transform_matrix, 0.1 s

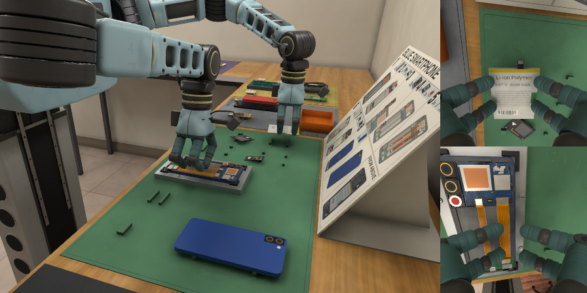R 391 -29 26, 1 -16 -99, 0 -99 16, 17, tips 19 -18 113, 19 15 109, -19 14 109, -19 -18 114. L 545 246 35, 0 0 -100, 10 -100 0, 44, tips 19 30 115, 19 -30 115, -19 -29 115, -19 31 115. Base. Camera 619 -554 349, -28 86 -42, 95 32 2
right matrix: 1.000 0.003 0.006 0.391 0.004 -0.988 -0.156 -0.029 0.005 0.156 -0.988 0.026; gripper: 0.017; thumb: 0.019 -0.018 0.113; index: 0.019 0.015 0.109; middle: -0.019 0.014 0.109; ring: -0.019 -0.018 0.114
left matrix: 0.995 0.098 0.004 0.545 0.098 -0.995 0.000 0.246 0.004 0.000 -1.000 0.035; gripper: 0.044; thumb: 0.019 0.030 0.115; index: 0.019 -0.030 0.115; middle: -0.019 -0.029 0.115; ring: -0.019 0.031 0.115
base: 0.000 0.000 0.000

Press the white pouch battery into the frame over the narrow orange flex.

right matrix: 1.000 0.003 0.006 0.391 0.004 -0.987 -0.159 -0.029 0.005 0.159 -0.987 0.035; gripper: 0.013; thumb: 0.019 -0.015 0.110; index: 0.019 0.014 0.109; middle: -0.019 0.015 0.109; ring: -0.019 -0.014 0.109
left matrix: 0.995 0.098 0.004 0.544 0.098 -0.995 0.000 0.247 0.004 0.001 -1.000 0.035; gripper: 0.029; thumb: 0.019 0.027 0.114; index: 0.019 -0.025 0.113; middle: -0.019 -0.026 0.113; ring: -0.019 0.028 0.115
